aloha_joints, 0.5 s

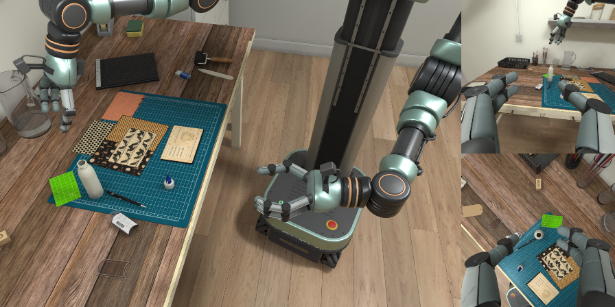R joints 56 23 47 11 -80 95, 720 -495 302, 37 -15 -92, -37 -93 0, 61, tips 0 -40 145, 12 38 147, -12 38 147. L joints 26 -5 57 84 -65 -5, 641 -25 258, 38 -92 -7, -93 -38 0, 64, tips 0 41 146, 12 -40 147, -12 -40 147. Torso joints 823. Camera 1040 124 833, -58 -33 -75, -49 87 0
[0.461, -0.089, 1.002, 1.467, -1.128, -0.093, 0.50, 0.000, 0.041, 0.146, 0.012, -0.040, 0.147, -0.012, -0.040, 0.147, 0.969, 0.407, 0.816, 0.194, -1.401, 1.660, 0.49, 0.000, -0.040, 0.145, 0.012, 0.038, 0.147, -0.012, 0.038, 0.147, 0.823]

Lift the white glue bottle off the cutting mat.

[0.457, -0.091, 1.020, 1.457, -1.129, -0.077, 0.51, 0.000, 0.041, 0.146, 0.012, -0.040, 0.147, -0.012, -0.040, 0.147, 0.977, 0.408, 0.815, 0.193, -1.408, 1.658, 0.49, 0.000, -0.040, 0.146, 0.012, 0.039, 0.147, -0.012, 0.039, 0.147, 0.772]
